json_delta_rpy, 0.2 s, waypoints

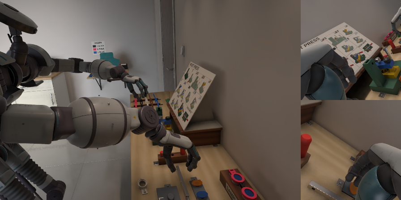R 779 -402 75, 7 0 -100, 100 0 7, 41, tips 21 27 154, 33 89 155, 9 89 155. L 673 217 177, 36 -34 -87, -63 59 -50, 32, tips 22 -31 153, 33 -84 155, 9 -84 154. Base. Camera 623 -1092 580, 8 95 -31, 99 -10 -6

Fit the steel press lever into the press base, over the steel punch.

{"right": {"position": {"x": 0.0, "y": 0.0, "z": -18.0}, "rotation": {"roll": 0.3, "pitch": 0.1, "yaw": 0.2}, "grip": 0.25, "thumb": {"thumb_x": 0.0, "thumb_y": 6.5, "thumb_z": 0.0}, "index": {"index_x": 0.0, "index_y": -5.5, "index_z": 0.0}, "middle": {"middle_x": 0.0, "middle_y": -4.7, "middle_z": 0.0}}, "left": {"position": {"x": -0.6, "y": -0.4, "z": -0.2}, "rotation": {"roll": 0.0, "pitch": 0.1, "yaw": 0.1}, "grip": 0.28, "thumb": {"thumb_x": 0.1, "thumb_y": 0.4, "thumb_z": 0.1}, "index": {"index_x": 0.5, "index_y": -0.1, "index_z": 0.1}, "middle": {"middle_x": 0.0, "middle_y": -0.2, "middle_z": 0.1}}}
